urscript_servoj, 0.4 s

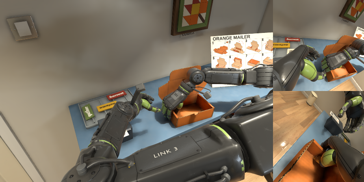R joints 56 9 -73 80 72 -58 -35, 446 120 23, 9 4 -100, -6 100 3, 3, tips 16 37 124, 18 56 126, 4 55 124, -12 54 121, -27 52 109. L joints 41 79 -63 111 131 -21 4, 439 220 140, -6 -83 -56, -100 7 1, 52, tips 15 -13 125, 21 -81 125, 4 -81 125, -12 -82 122, -28 -83 109. Torso joints 382. Base. Camera -55 514 620, 75 -33 -58, -42 -90 -4
servoj([0.9789, 0.1551, -1.2682, 1.3889, 1.2481, -1.0046, -0.6140]) # right
rq_move(246) # right
set_thumb([0.016, 0.037, 0.124]) # right
set_index([0.018, 0.056, 0.126]) # right
set_middle([0.004, 0.055, 0.124]) # right
set_ring([-0.012, 0.054, 0.121]) # right
set_little([-0.027, 0.052, 0.109]) # right
servoj([0.7237, 1.3754, -1.1015, 1.9318, 2.2894, -0.3703, 0.0653]) # left
rq_move(116) # left
set_thumb([0.015, -0.013, 0.125]) # left
set_index([0.021, -0.081, 0.125]) # left
set_middle([0.004, -0.081, 0.125]) # left
set_ring([-0.012, -0.082, 0.122]) # left
set_little([-0.028, -0.083, 0.109]) # left
set_torso([0.382])
set_base([0.000, 0.000, 0.0000])

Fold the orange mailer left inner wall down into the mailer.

servoj([0.9797, 0.1481, -1.2660, 1.3656, 1.2829, -1.0151, -0.6775]) # right
rq_move(255) # right
set_thumb([0.016, 0.064, 0.112]) # right
set_index([0.020, 0.038, 0.118]) # right
set_middle([0.004, 0.049, 0.122]) # right
set_ring([-0.012, 0.053, 0.121]) # right
set_ring([-0.012, -0.081, 0.122]) # left
